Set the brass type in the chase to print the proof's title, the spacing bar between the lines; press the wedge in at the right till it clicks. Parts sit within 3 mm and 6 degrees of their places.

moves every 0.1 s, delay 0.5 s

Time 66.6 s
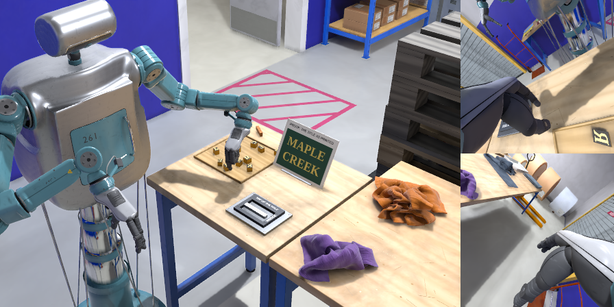C533 R432753537500600500571500429096t515488623i521606624m504606625e350727527 L499799694501600500536500593021t515478624i515429626m507456574e442751734

L494518513500494500500
L498510504
L500503500501499500500
hold
hold
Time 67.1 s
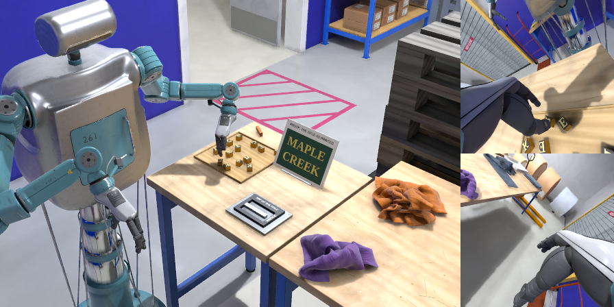C533 R432753537500600500571500429096t515488623i521606624m504606625e350727527 L490802717500600500518500598021t515478624i515429626m507456574e428748738

L500510501
L499519502
L499520502
L500514501t500496500i500503500
L500509500i500505499
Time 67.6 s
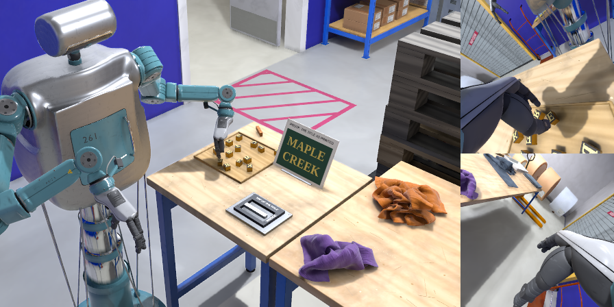C533 R432753537500600500571500429096t515488623i521606624m504606625e350727527 L489806719500600500513500599021t515478624i515429626m507456574e427749737

L500505500t500497500i500503500
Lt500497499i500504499
Lt500499500i500499500
Lt500498500i500503500
Lt500497500i500504500
